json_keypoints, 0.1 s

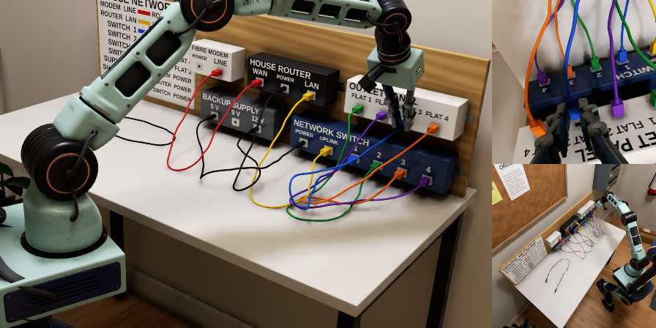R 749 -88 987, 45 17 -88, -35 94 1, 15. Base. Camera -315 -1062 1492, 52 75 -41, 83 -55 4
{"arm": {"points": [695.7, -109.0, 1091.8, 755.5, -104.5, 986.4, 743.4, -71.9, 986.7]}, "base": [0.0, 0.0, 0.000]}

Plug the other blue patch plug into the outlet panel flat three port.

{"arm": {"points": [699.9, -107.3, 1091.4, 757.9, -96.1, 986.5, 751.0, -77.1, 986.6]}}
